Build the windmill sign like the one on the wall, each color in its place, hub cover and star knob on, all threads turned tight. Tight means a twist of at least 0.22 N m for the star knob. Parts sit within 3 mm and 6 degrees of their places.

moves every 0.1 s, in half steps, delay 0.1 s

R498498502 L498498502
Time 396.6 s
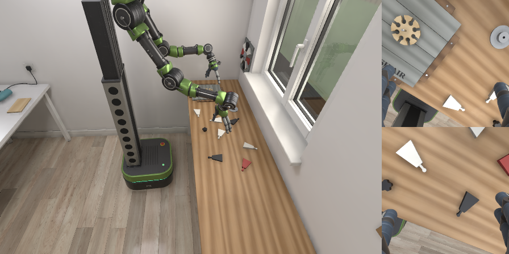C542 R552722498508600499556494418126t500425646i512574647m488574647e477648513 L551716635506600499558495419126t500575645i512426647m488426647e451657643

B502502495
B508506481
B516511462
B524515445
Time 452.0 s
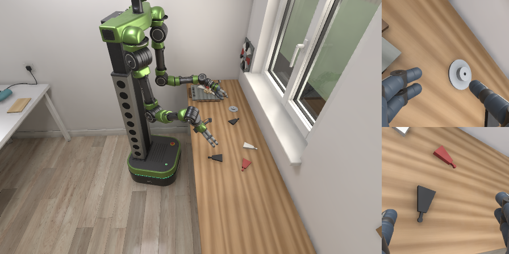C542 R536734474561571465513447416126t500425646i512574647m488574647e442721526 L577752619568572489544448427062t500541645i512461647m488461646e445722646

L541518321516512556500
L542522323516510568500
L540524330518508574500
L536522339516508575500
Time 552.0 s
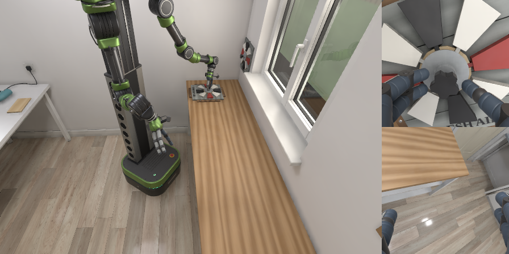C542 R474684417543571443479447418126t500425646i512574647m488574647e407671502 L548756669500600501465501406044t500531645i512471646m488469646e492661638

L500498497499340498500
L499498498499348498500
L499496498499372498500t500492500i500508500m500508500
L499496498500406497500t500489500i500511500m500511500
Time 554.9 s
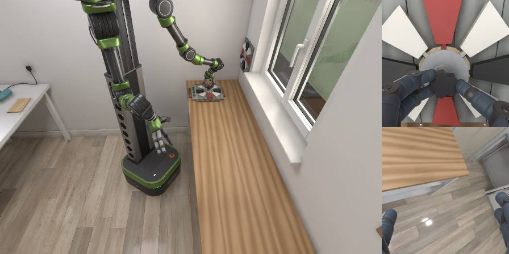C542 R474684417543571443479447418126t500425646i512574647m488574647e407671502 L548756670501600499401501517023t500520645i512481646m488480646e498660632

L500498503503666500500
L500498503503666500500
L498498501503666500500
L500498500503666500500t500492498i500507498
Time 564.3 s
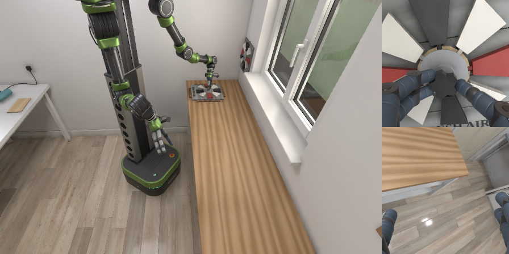C542 R474684417543571443479447418126t500425646i512574647m488574647e407671502 L548756669500600499480499402025t500521645i512480647m488478646e492661638

L497496500t500495498
hold
hold
hold
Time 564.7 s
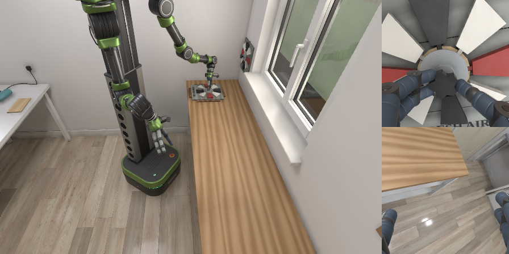C542 R474684417543571443479447418126t500425646i512574647m488574647e407671502 L548756669500600499479499402024t500521645i512480646m488479646e492661638

L497496500502512499500
L496496501502526499500
L496496501502562499500
L496496501500598500500
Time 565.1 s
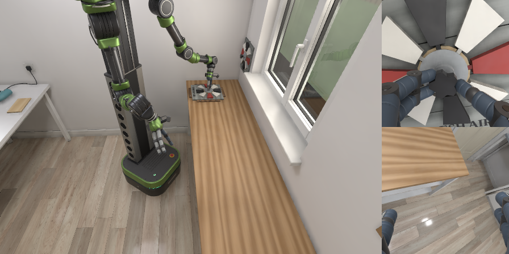C542 R474684417543571443479447418126t500425646i512574647m488574647e407671502 L548756669500600500472500404024t500521645i512480646m488479646e493661638

L496496501500632500500
L496496501501650502500
L496496501501660502500
L497496503501664502500
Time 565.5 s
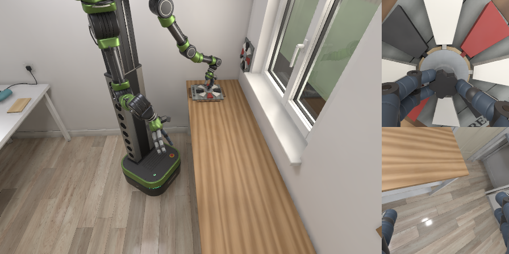C542 R474684417543571443479447418126t500425646i512574647m488574647e407671502 L548756669501600500425501433024t500521645i512480646m488479646e498658638

L497496503500666503500
L497496503500666503500
L497496503501666502500
L498498501501666502500
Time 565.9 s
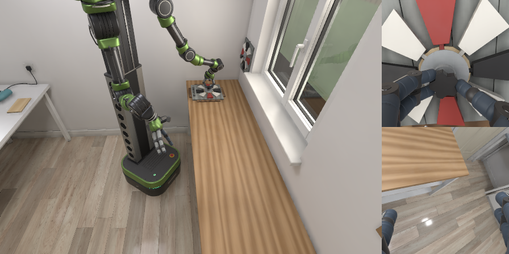C542 R474684417543571443479447418126t500425646i512574647m488574647e407671502 L548756670501600499403501525024t500521645i512481646m488479646e497661631

L498498501501666502500
L498498501501666502500
L498498501503666500500
L500498500503664500500
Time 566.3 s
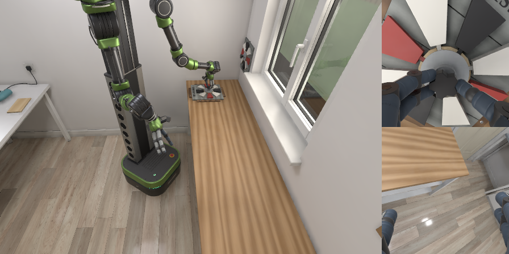C542 R474684417543571443479447418126t500425646i512574647m488574647e407671502 L549756670500600498458502591024t500521645i512481646m488480646e485667622

L500498500502656499500t500494499i500506498m500504499
L500498500502646499500t500495499i500505499m500503499
L498498501503626497500t500498500i500501500m500501500
L498496501502606496500t500501500i500499500m500499500
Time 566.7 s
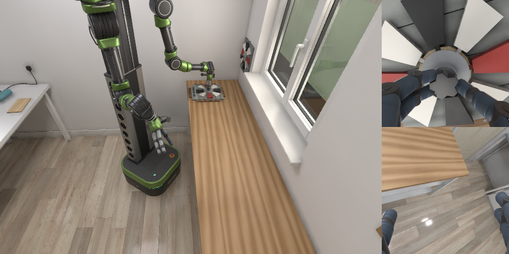C542 R474684417543571443479447418126t500425646i512574647m488574647e407671502 L549756670499600499529502596023t500521645i512481646m488480646e472671617

L498496501502576496500t500502500i500497500m500497500
L498498501500550497500t500503500i500496500m500496500
L498498501502522499500t500504500i500495500m500495500
L498500501500498500500t500507500i500492500m500492500
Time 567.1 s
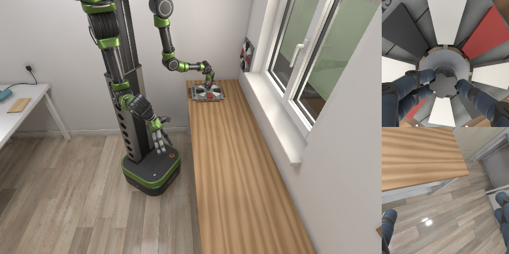C542 R474684417543571443479447418126t500425646i512574647m488574647e407671502 L549756670500600500570500571028t500523645i512478646m488477646e467672615

L496500501500468500500m500492500
L496500501500440500500t500504500m500495500
L497498500500410500500m500499500
L498498501500386500500
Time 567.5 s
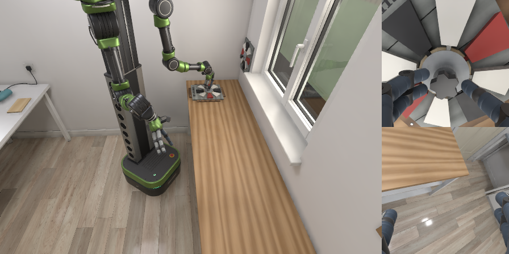C542 R473684417543571443479447418126t500425646i512574647m488574647e407671502 L548756670500600500560501580043t500530645i512471647m488469646e467672615

L498498504502364499500
L498498504502348499500
L498496504503340500500
L497496503503336500500
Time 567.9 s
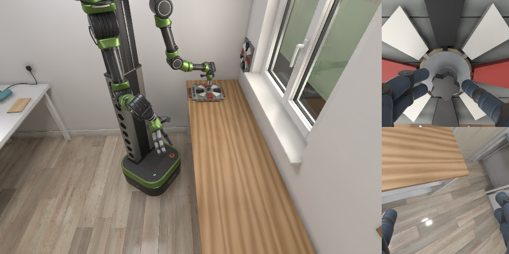C542 R474684417543571443479447418126t500425646i512574647m488574647e407671502 L548756670500600499493501600043t500530645i512470647m488469646e475670618

L496496501501334502500
L496496501501334502500
L496496498500334503500
L496496498498334501500
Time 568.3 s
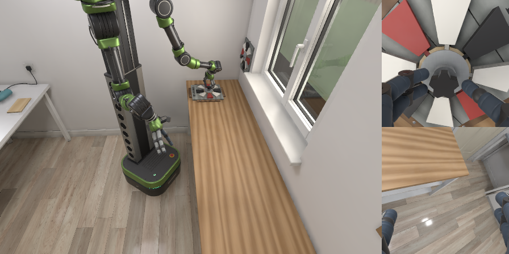C542 R474684417543571443479447418126t500425646i512574647m488574647e407671502 L548756670502600500419501559043t500530645i512470647m488469646e489666625

L495496497498334501500
L495496497498334501500
L496496498497334503500
L497498497496334501500
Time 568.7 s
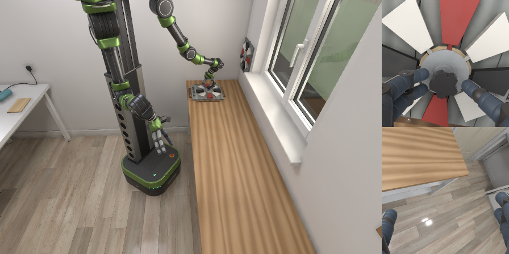C542 R474684417543571443479447418126t500425646i512574647m488574647e407671502 L548756670501600501403501475043t500530645i512470647m488469646e499660634

L497498497497340500500
L497498497497352500500t500496500i500504500m500504500
L497496497497384500500t500489500i500512500m500511500
L497496497497420500500t500489500i500512500m500511500
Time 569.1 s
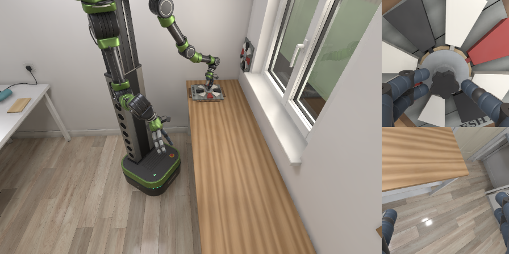C542 R474684417543571443479447418126t500425646i512574647m488574647e407671502 L548756669500600501454501411039t500528645i512472647m488472646e497659639

L499496498499456498500t500490500i500507500m500511500
L499498498500478500500t500499499i500499499m500500499
L497498500500492500500t500497498i500502498m500502498
L498498501t500495497i500504498m500504498
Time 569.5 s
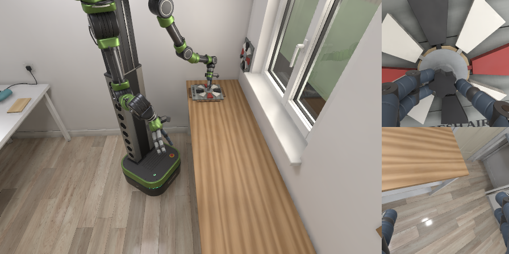C542 R474684417543571443479447418126t500425646i512574647m488574647e407671502 L548756669500600500479500402029t500523646i512478647m488476647e492661638

L498498501
Lt500493498i500506499m500507499
Lt500496499i500504499m500504499
L497498500500502500500
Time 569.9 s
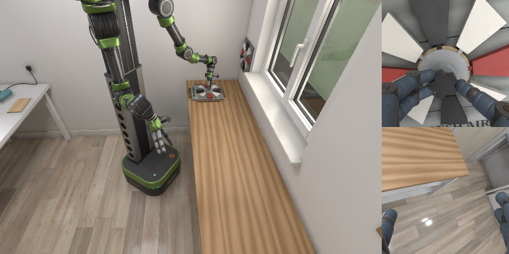C542 R474684417543571443479447418126t500425646i512574647m488574647e407671502 L548756669500600500479500402025t500521644i512479646m488479646e492661638

L497498500500508500500t500496499i500504499
L497498500500522500500
L497498500500554500500
L496498501500590500500
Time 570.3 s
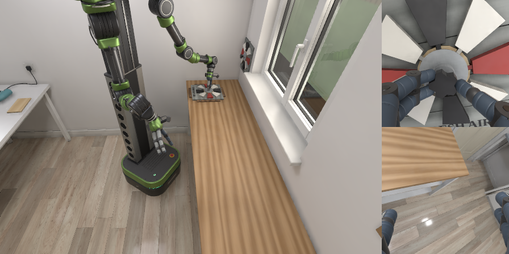C542 R474684417543571443479447418126t500425646i512574647m488574647e407671502 L548756669500600500474500404025t500521644i512479646m488479646e493661638

L496498501500624500500
L497498503500646500500
L497498503500658500500
L497498503500662500500
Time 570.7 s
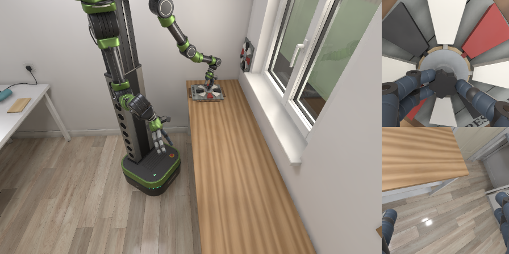C542 R474684417543571443479447418126t500425646i512574647m488574647e407671502 L548756670501600500422501438025t500521644i512480646m488479646e499658639

L497498503500664500500
L498498501501666502500t500494499i500504499m500503499
L498498501501666502500t500493498i500505499m500504499
L498498501503666503500
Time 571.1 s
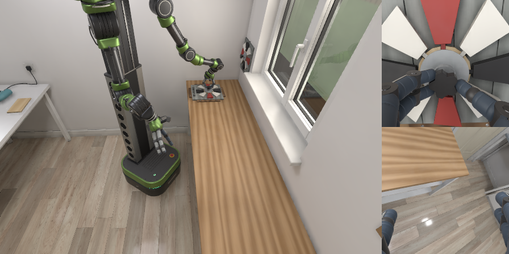C542 R474684417543571443479447418126t500425646i512574647m488574647e407671502 L548756670502600500402502520024t500521645i512480646m488479646e497661632

L498498501503666503500t500493498i500505499m500505499
L498498501501666502500
L500498500501666502500i500506498
L500498500503664500500
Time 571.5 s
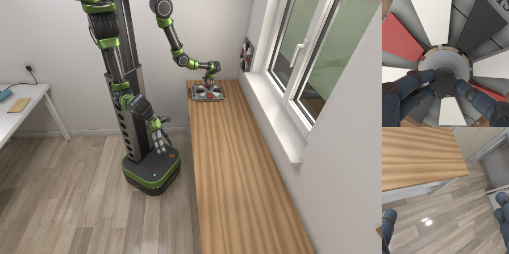C542 R474684417543571443479447418126t500425646i512574647m488574647e407671502 L548756670500600499443501582024t500521644i512480646m488480646e486667623

L500498500502652499500
L497498500503632497500
L498498501503598497500
L498498501503564497500
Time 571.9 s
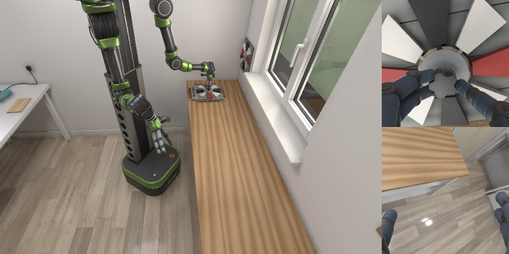C542 R474684417543571443479447418126t500425646i512574647m488574647e407671502 L549756670499600499529501596024t500521645i512480646m488480646e473671617

hold
hold
L497498503499506498500
hold
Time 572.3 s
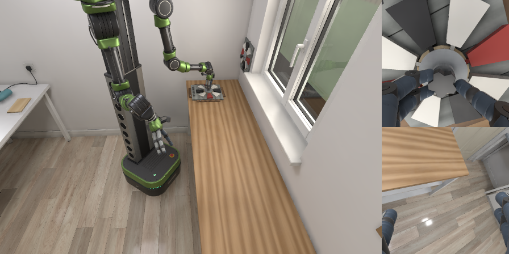C542 R474684417543571443479447418126t500425646i512574647m488574647e407671502 L549756670500600501547499588026t500521645i512478646m488479646e469671616

hold
hold
L496500501497498500500t500495498i500507498m500504499
L496500501497496500500t500498500i500502500m500501500
L496500501497492500500t500501500i500499500m500499500
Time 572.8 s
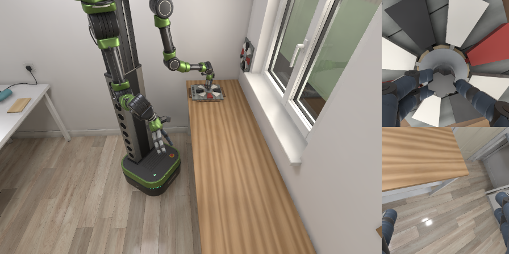C542 R474684417543571443479447418126t500425646i512574647m488574647e407671502 L549756670500600501547499588026t500522645i512477647m488479646e469671616

L496500501500492500500t500502500i500498500m500498500
L496500498500492500500t500503500i500497500m500497500
L496496498t500504500i500496500m500496500
L496486498t500511500i500490500m500487500
